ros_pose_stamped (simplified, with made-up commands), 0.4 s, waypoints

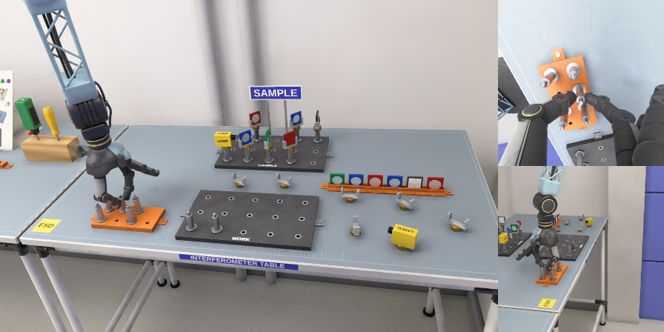R 734 -57 60, 6 -4 -100, 86 -50 7, 14, tips 0 -21 176, 30 124 157, 0 16 178, -30 120 161. Base. Camera -279 -472 737, 85 4 -52, -1 -100 -10
pose: {position: {x: 0.7342, y: -0.0567, z: 0.0602}, orientation: {x: 0.866, y: 0.499, z: 0.016, w: 0.031}}
gripper: {position: 0.0140}
thumb: {thumb_x: 0.0000, thumb_y: -0.0208, thumb_z: 0.1756}
index: {index_x: 0.0303, index_y: 0.1244, index_z: 0.1573}
middle: {middle_x: 0.0000, middle_y: 0.0165, middle_z: 0.1779}
ring: {ring_x: -0.0303, ring_y: 0.1205, ring_z: 0.1607}
base: {forward: 0.0000, left: 0.0000, turn_left: 0.000}

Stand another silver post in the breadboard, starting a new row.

pose: {position: {x: 0.7344, y: -0.0567, z: 0.0713}, orientation: {x: 0.866, y: 0.499, z: 0.016, w: 0.031}}
gripper: {position: 0.0000}
thumb: {thumb_x: 0.0000, thumb_y: -0.0077, thumb_z: 0.1710}
index: {index_x: 0.0303, index_y: 0.1166, index_z: 0.1641}
middle: {middle_x: 0.0000, middle_y: -0.0018, middle_z: 0.1702}
ring: {ring_x: -0.0303, ring_y: 0.1159, ring_z: 0.1644}
